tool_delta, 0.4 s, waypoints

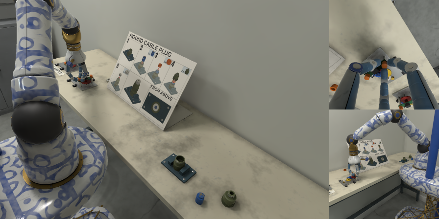R -371 555 945, 0 100 0, -89 0 45, 18, tips 0 -17 147, 15 8 146, -15 9 146. Base. Camera 612, 5 60 80, 100 -9 0

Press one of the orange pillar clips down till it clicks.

R501500490500500500501t500500500i500500500m500500500 B500500500
